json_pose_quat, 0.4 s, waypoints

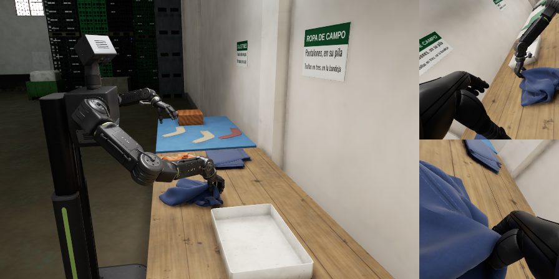R 564 -95 839, 0 0 -100, 70 71 0, 5, tips 14 25 104, 18 43 106, 5 42 106, -11 40 103, -23 40 91. L 359 277 1121, 24 -25 -94, -67 66 -34, 81, tips 13 10 103, 18 -89 104, 3 -90 105, -11 -90 102, -24 -88 86. Base. Camera 363 -1360 1470, 14 95 -28, 99 -15 -1
{"right": {"position": [0.564, -0.095, 0.839], "rotation": [0.001, -0.381, -0.924, -0.001], "gripper": 0.005, "thumb": [0.014, 0.025, 0.104], "index": [0.018, 0.043, 0.106], "middle": [0.005, 0.042, 0.106], "ring": [-0.011, 0.040, 0.103], "little": [-0.023, 0.040, 0.091]}, "left": {"position": [0.359, 0.277, 1.121], "rotation": [0.064, -0.380, 0.908, -0.163], "gripper": 0.081, "thumb": [0.013, 0.010, 0.103], "index": [0.018, -0.089, 0.104], "middle": [0.003, -0.090, 0.105], "ring": [-0.011, -0.090, 0.102], "little": [-0.024, -0.088, 0.086]}, "base": [0.000, 0.000, 0.000]}

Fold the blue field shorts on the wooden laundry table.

{"right": {"position": [0.558, -0.092, 0.880], "rotation": [0.002, -0.381, -0.925, -0.001], "gripper": 0.000, "thumb": [0.017, 0.059, 0.088], "index": [0.015, 0.023, 0.096], "middle": [0.004, 0.029, 0.100], "ring": [-0.010, 0.039, 0.102], "little": [-0.023, 0.040, 0.092]}, "left": {"rotation": [0.065, -0.384, 0.907, -0.159]}, "base": [0.000, 0.000, -0.001]}
